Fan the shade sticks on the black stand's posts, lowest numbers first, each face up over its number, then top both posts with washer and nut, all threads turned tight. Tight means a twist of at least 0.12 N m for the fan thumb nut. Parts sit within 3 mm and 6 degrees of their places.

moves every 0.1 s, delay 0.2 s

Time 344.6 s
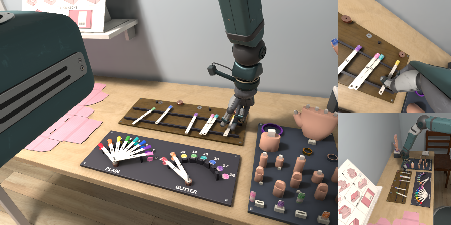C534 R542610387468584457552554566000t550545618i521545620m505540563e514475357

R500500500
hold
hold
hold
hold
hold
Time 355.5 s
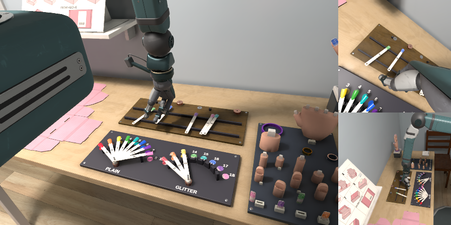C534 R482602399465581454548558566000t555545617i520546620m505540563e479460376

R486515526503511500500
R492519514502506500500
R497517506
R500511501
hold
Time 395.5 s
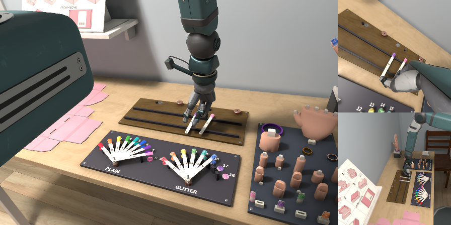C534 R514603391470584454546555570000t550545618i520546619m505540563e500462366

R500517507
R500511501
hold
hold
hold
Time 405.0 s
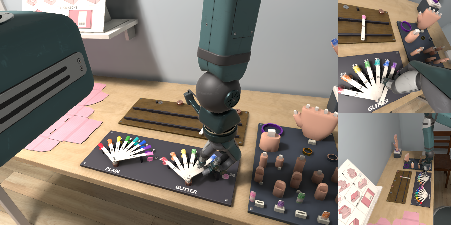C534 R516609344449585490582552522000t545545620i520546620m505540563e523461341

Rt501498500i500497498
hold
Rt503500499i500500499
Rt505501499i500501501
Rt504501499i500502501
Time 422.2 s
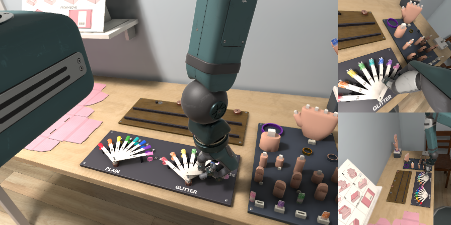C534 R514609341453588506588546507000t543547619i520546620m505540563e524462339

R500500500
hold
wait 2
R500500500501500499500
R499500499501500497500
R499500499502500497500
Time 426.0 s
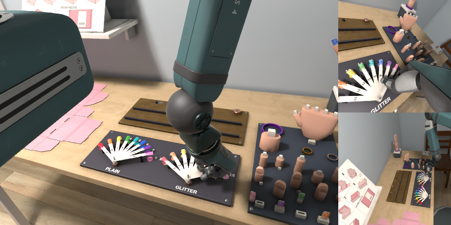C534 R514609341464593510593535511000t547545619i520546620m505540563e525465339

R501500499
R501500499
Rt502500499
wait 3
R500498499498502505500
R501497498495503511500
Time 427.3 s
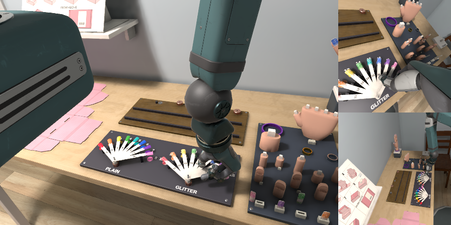C534 R514607339445584503584554502000t555545616i520545619m505540563e525460337

R501505494
R500505496
hold
hold
hold
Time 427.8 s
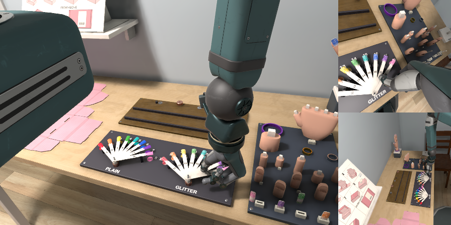C534 R514608337440580501580560499000t555545616i520545619m505540563e526461334

R501500499
hold
R500500499
R500500499
R500501499
R500501500
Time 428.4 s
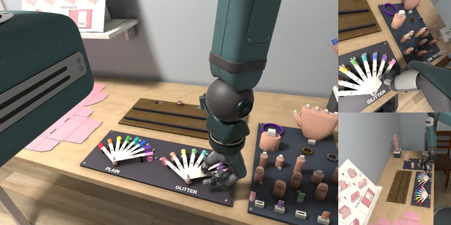C534 R515608336440580501580560499000t555545616i520545619m505540563e527461334

R499497502
R499493505
R499493508
R498495509
R499497507
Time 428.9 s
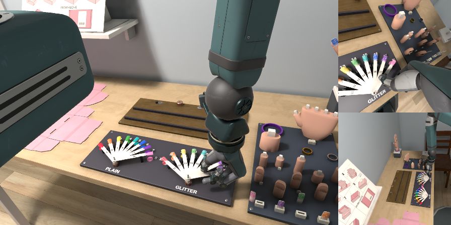C534 R514607337440580501580560499000t555545616i520545619m505540563e525459335

hold
hold
hold
R499491502500499500500
R498482507501497499500
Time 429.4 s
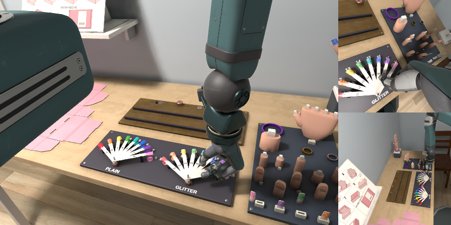C534 R514606340440580501580560499000t555545616i520545619m505540563e524458337

R495480517502492497500
R492484525502487496500
R491488531503484496500
R490491532503484495500
R490492532503484495500
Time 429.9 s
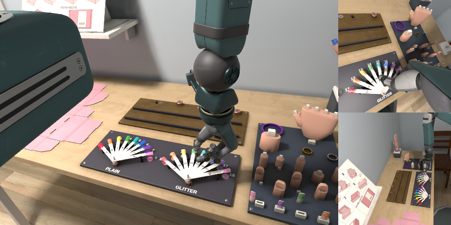C534 R512598349445583493582556514000t555545616i520545619m505540563e517450344

R490492532504485495500
R490492533504486495500
R489493531504487496500
R491494526503489496500
R494495520502492497500
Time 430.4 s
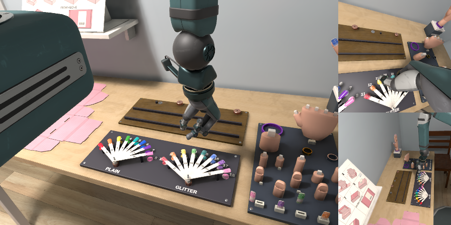C534 R507594365455588485579547539000t555545616i520545619m505540563e506446354

R496497511501495499500
hold
R499500500500500500500
hold
R500500500i500501501
Rt498494503i501509505m500500501
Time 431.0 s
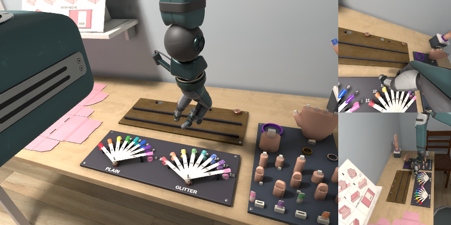C534 R505593370458589483577544547000t555545616i520545619m505540563e503445357

Rt489476508i500528509m500501504
Rt477458509i498547506m501501505
Rt472451504i495549500m501502508
Rt473463499i495534496
Rt481480497m500502505
Rt489492498m500502503
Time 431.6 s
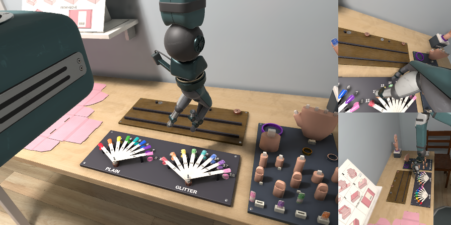C534 R505593370458589483577544546053t531501626i518597627m506541570e503445357

hold
hold
R496502514502495498500t499505501i500491501
R492504528504489496500t499515501i499483499
R489505537505486494500t500516500i500484497
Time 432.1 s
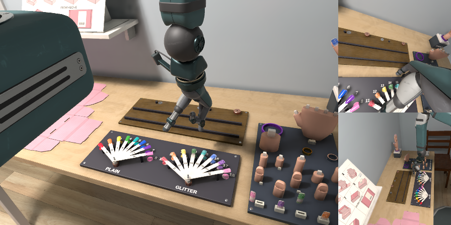C534 R505593372460590483576543549070t516489623i516603624m506543574e502446358

R489505539506485494500t500513496i500486487
R488505539506485494500t500510490i501488484
R488505540506486495500t500511484i501490488
R488506541506487495500t500510486i501490494
R488506540506487495500t501511491i501490499
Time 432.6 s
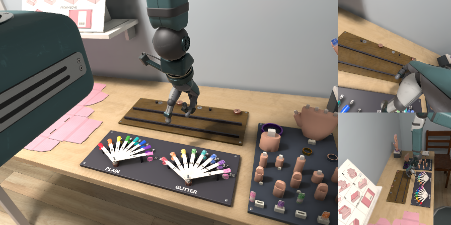C534 R500596391473595483564530571034t516511615i516577609m506543574e492450367

R488506539506487494500t501510497i501494500
R488506539507488494500t501505499i501495500
R488506540507489495500
R488506539506489495500
R488505540507489495500t500501500
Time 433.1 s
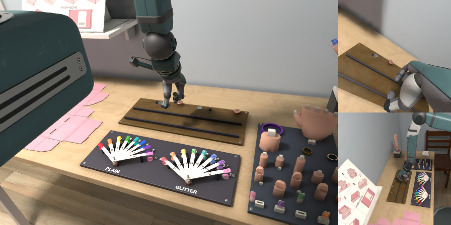C534 R496599410485598488550518585018t517523607i517568608m506543574e484457373

R488505539507490494500t500503500
R488506538507490495500t500503500
R489508538507491495500t500500499i500499499
R490515532506492495500t500503498i500496498m500500499
R493521525505494496500t500501500i500499500m500500501
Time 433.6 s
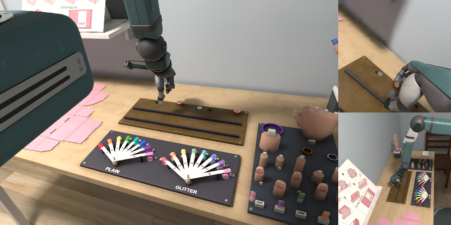C534 R490602430496600497534504594015t517525606i518566608m506543574e477466378

R495522514t500504499i500496499m500500499
R498519505501499499500t501500501i500502501m500500501
R499512500
Rt500499501
R500500500
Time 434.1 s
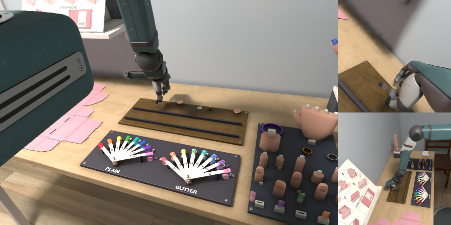C534 R488612439501600502527498596012t518528606i518565607m506543574e475478380

hold
R500500500500500500500
R496505501500499500500
R492509502
R493512502500499500500
R496511502
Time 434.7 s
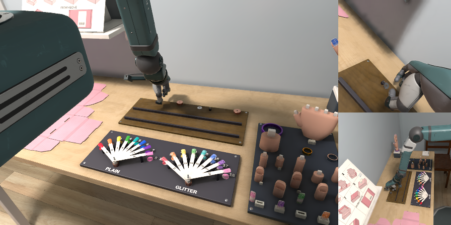C534 R487614440501600502527498596013t517527606i518566608m506543574e474479381

R498507501
R499502500
hold
hold
Rt501505500i500495500
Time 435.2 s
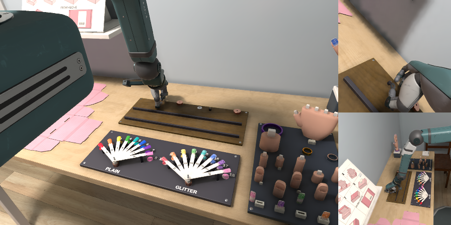C534 R485617440501600502526497597013t517527606i518566608m506543574e474482381

hold
Ri500495500
Ri501495500
Rt500501500i501495500
Rt500502500i501495500
Rt500499500i500499500
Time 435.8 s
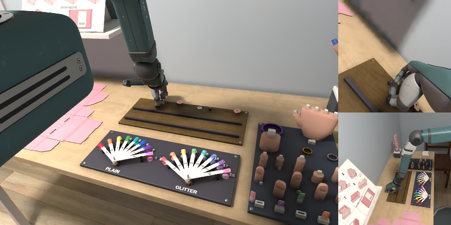C534 R485617440500600503526497597004t518532606i518560608m506543574e474482381

Rt500501498i500498498m500500498
Rm500500497
Rt500503499i500497499m500500497
Rm500500497
Rm500500497
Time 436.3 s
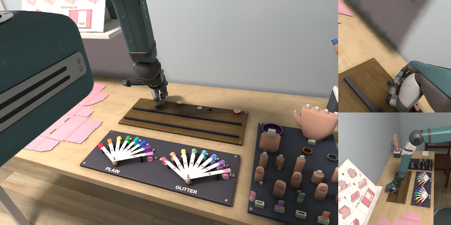C534 R485617440500600502526498597004t518532606i518559607m506543572e474482381

Rm500500497
hold
Rm500501498
hold
hold
R500489500
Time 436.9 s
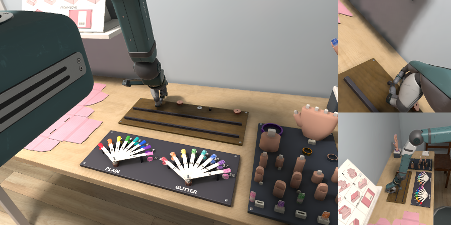C534 R485617440500600503526497597004t518532607i518559608m506544567e474482381

R500477498
R497468490
R492469477500499500500t500501499
R487480464
R484492454m500500501
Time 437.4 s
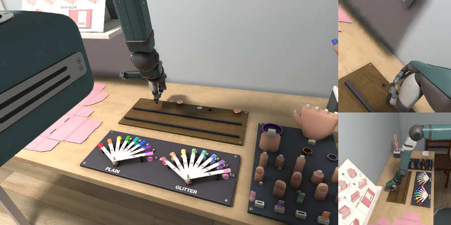C534 R484606436501600503525497597004t518533607i518559609m506544567e473470380

R483499450
R483501449500499500500
R482501449499498500500
R482501450t499502499i501496498m500500499
R482500450500499500500
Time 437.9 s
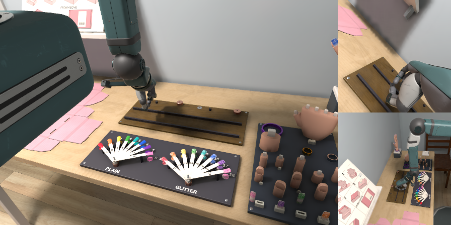C534 R474604408501600503523497597004t518533607i518559608m506544568e472464379

R482501449500498500500
R483501449
R483501449499498500500
R483500450499498500500
R483501452500498500500
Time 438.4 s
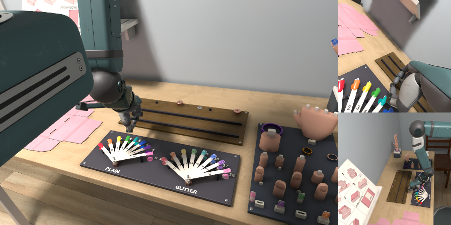C534 R465604382501600503520497598004t518533607i518559609m506544567e469468381

R485502457500498500500
R487503464500498500500
R491506475500498500500t500501499
R494510485
R497508494m500500501
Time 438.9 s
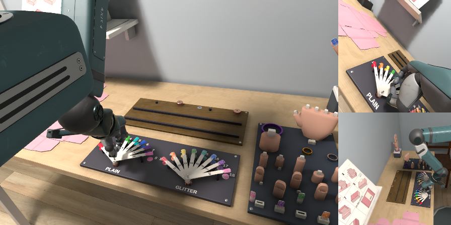C534 R459605364501600503517497598004t518533607i518559609m506544567e466480382

hold
hold
hold
R498501501499499500500
R495502501499498500500
R496502501500498500500
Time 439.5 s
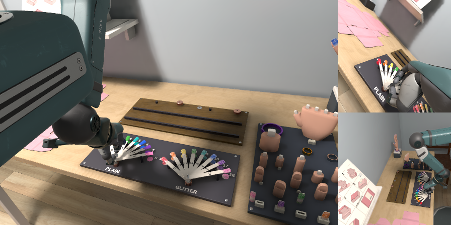C534 R458607363500600503516497599004t518532607i518559608m506544568e465483383

R498502501
R500503500
hold
R500502499
R500502500
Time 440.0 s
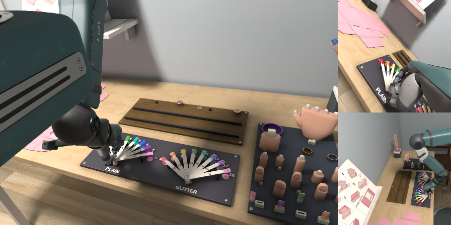C534 R457609363500600503514497599004t518532607i518559608m506544568e464484383

R500503500
hold
R500501500
hold
hold
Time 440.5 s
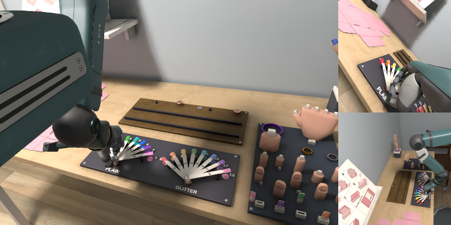C534 R457610363500600503514497599004t518532607i518559608m506544568e464485383

R500503500
R500506500
hold
hold
hold
Ri500498499
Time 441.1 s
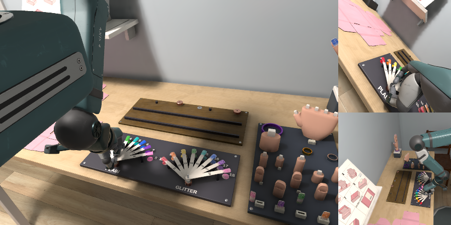C534 R457611363500600503514497599004t518532607i518559608m506544568e464487383

Rt501500500i500499500
Rt500498500i500502500
Rt500495501i500505500
Rt499493501i499508500m500500502
Rt499497500m500499504
Ri499503499m500499505
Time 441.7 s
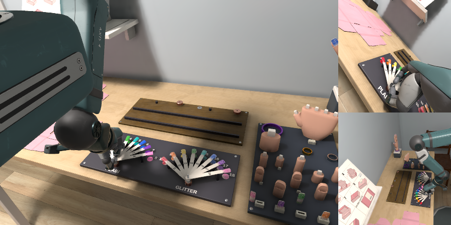C534 R457611363500600503514497599011t518528607i518563609m506544568e464487383

Rt500501499m500500504
hold
Rm500500502
Rm500500501
hold
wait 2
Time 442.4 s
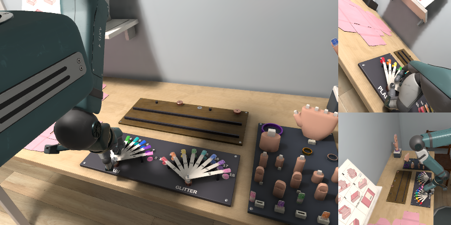C534 R457611363500600503514497599013t518527607i517567608m506543574e464487383

R502490501
R505480505500502500500
R516479515500506500500
R528486526500509500500
R536493533500511500500
R538498535500510500500
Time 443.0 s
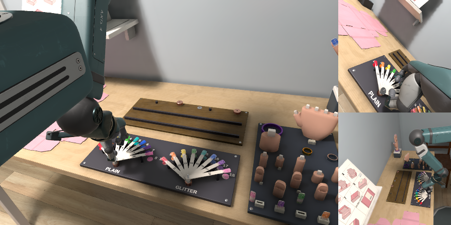C534 R463604369501600503522497598013t518527607i517567608m506543574e470475382

R539500535500509500500
R539500535500508500500
R540499535500508500500
R540499535500507500500
R539499535500506500500
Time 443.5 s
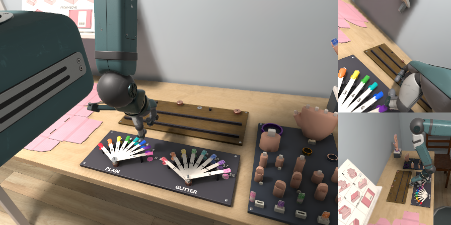C534 R483604387501600502537498593013t518527607i517567608m506543574e483466376

R539499535500505499500
R539500535500505499500
R539500535500505500500
R539500535501504500500
R539499535501504499500
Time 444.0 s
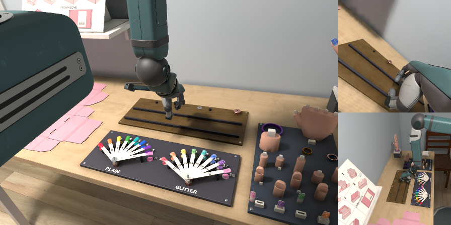C534 R503604405501600502546498589013t518527607i517567608m506543574e490463373

R538500534500503500500
R536502532500503500500
R529510525
R521517518501502499500
R511520509
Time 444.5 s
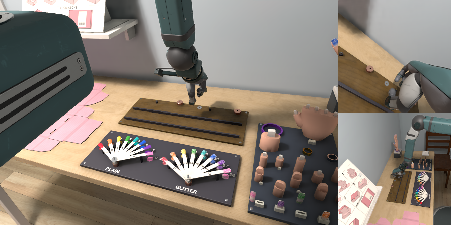C534 R522606423501600502551498586013t518527607i517567608m506543574e495469371

R504518503
R500511500
R500504499500500500500
hold
hold
